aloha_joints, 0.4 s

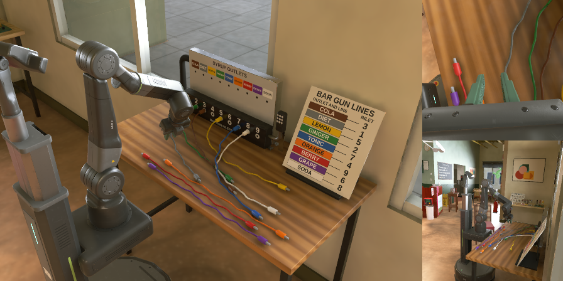R joints 2 14 104 35 60 -95, 419 45 105, 13 49 -86, 97 -25 1, 27. Torso joints 334. Base. Camera -513 -1095 1061, 59 58 -56, 70 -72 0
[0.032, 0.244, 1.817, 0.609, 1.040, -1.660, 0.25, 0.334, 0.000, 0.000, 0.000]

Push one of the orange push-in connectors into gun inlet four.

[0.176, 0.249, 1.886, 0.582, 1.133, -1.949, 0.25, 0.334, 0.000, 0.000, 0.000]
